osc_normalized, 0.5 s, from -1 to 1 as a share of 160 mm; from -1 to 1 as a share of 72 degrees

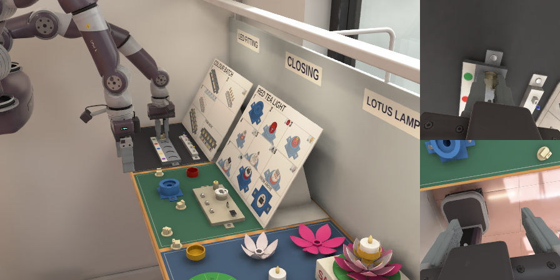R 375 -297 160, 1 0 -100, 0 -100 0, 94. L 578 171 26, -1 0 -100, 100 -2 -1, 17. Base. Camera 236 -1475 700, 28 88 -39, 95 -31 -2

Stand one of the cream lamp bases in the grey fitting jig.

[0.000, 0.000, 0.000, 0.000, 0.000, 0.000, -1.00, 0.000, 0.000, 0.000, 0.000, 0.000, 0.000, 0.35, 0.000, 0.000, 0.000]
